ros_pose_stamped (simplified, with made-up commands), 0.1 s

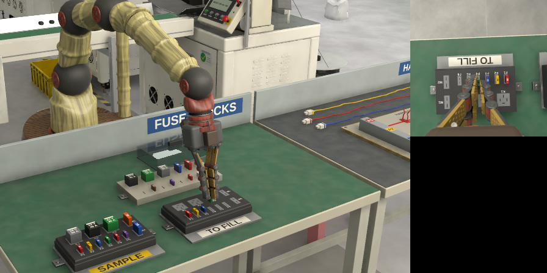R 758 217 81, 22 5 -97, 23 -97 0, 4. Base. Camera 2072 -308 848, -85 33 -40, 35 93 2
pose: {position: {x: 0.7581, y: 0.2172, z: 0.0811}, orientation: {x: -0.986, y: -0.117, z: -0.115, w: 0.012}}
gripper: {position: 0.0037}
base: {forward: 0.0000, left: 0.0000, turn_left: 0.000}

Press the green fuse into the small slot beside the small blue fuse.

pose: {position: {x: 0.7618, y: 0.2195, z: 0.0719}, orientation: {x: -0.986, y: -0.118, z: -0.120, w: 0.014}}
gripper: {position: 0.0000}
